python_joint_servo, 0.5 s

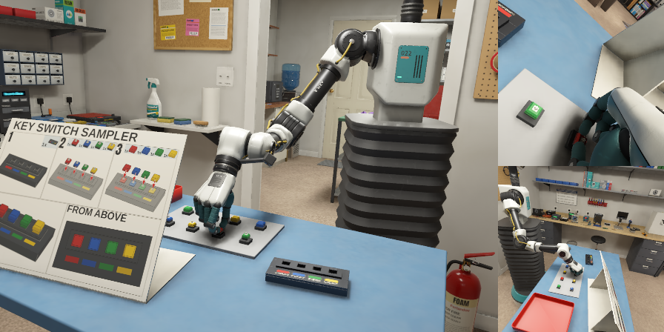R joints 15 33 77 26 -58 10, 510 -492 868, 0 0 -100, 96 -27 0, 3, tips 18 33 106, 18 58 108, 6 44 69, -9 40 61, -21 39 54. Torso joints 430. Base. Camera 1339 -319 1234, -96 -13 -23, -14 99 4
arm.servo_j([0.270, 0.575, 1.343, 0.448, -1.005, 0.173])
arm.gripper.move(0.003)
arm.move_thumb(0.018, 0.033, 0.106)
arm.move_index(0.018, 0.058, 0.108)
arm.move_middle(0.006, 0.044, 0.069)
arm.move_ring(-0.009, 0.040, 0.061)
arm.move_little(-0.021, 0.039, 0.054)
torso.move(0.430)
base.move(0.000, 0.000, 0.000)

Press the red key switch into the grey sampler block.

arm.servo_j([0.283, 0.578, 1.398, 0.436, -1.068, 0.198])
arm.gripper.move(0.000)
arm.move_thumb(0.018, 0.037, 0.104)
arm.move_index(0.019, 0.052, 0.104)
arm.move_middle(0.006, 0.044, 0.064)
arm.move_ring(-0.010, 0.041, 0.057)
arm.move_little(-0.021, 0.041, 0.052)
